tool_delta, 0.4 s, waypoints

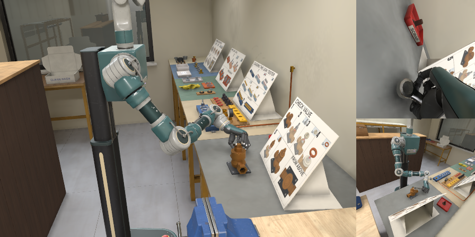R 249 674 1338, 5 83 -56, 99 -12 -8, 0, tips 17 40 103, 22 51 105, 6 46 64, -10 43 56, -22 42 51. Base. Camera 684, -2 34 94, 100 6 0

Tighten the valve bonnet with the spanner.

R499500501499498499500t499493501i499506501m500499502r500499502l500499502 B500500500
